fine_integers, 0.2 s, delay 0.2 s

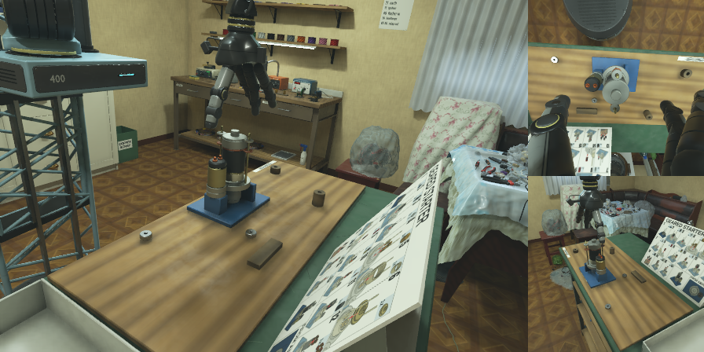R 550 116 265, 0 2 -100, 10 99 2, 152, tips 0 -92 176, 30 125 157, 0 90 178, -30 124 157. Base. Camera 913 -564 426, -35 86 -38, 91 41 10
55000,11555,26511,-1575,-31332,-320,15230,0,-9202,17601,3034,12457,15708,0,8951,17841,-3034,12439,15684,0,0,0

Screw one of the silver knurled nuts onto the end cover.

53256,6121,27440,1855,-31307,-297,13110,0,-7744,17557,3034,12494,15729,0,7442,17775,-3034,12448,15674,5,-3,2
